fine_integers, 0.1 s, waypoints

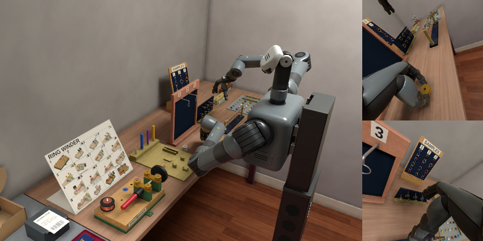R 501 -501 215, 1 1 -100, 86 -50 1, 96, tips 17 -11 122, 29 104 124, 6 105 125, -13 40 67. L 446 -240 16, -1 0 -100, -52 86 0, 11, tips 16 -26 123, 25 -63 125, 6 -44 73, -13 -41 64. Base. Camera -242 1338 1069, 42 -78 -47, -87 -50 4
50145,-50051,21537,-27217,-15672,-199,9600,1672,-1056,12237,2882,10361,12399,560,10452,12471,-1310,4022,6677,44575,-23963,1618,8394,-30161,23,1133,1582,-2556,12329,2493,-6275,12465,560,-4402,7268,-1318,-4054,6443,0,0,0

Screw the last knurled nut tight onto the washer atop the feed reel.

50156,-49951,21592,-27218,-15671,-199,9573,1685,-1046,12242,2892,10363,12397,560,10455,12500,-1322,4046,6599,44557,-23984,1657,8262,-30205,14,0,1870,-4156,11913,2398,-4784,11962,560,-4401,6978,-1318,-4053,6154,2,0,7
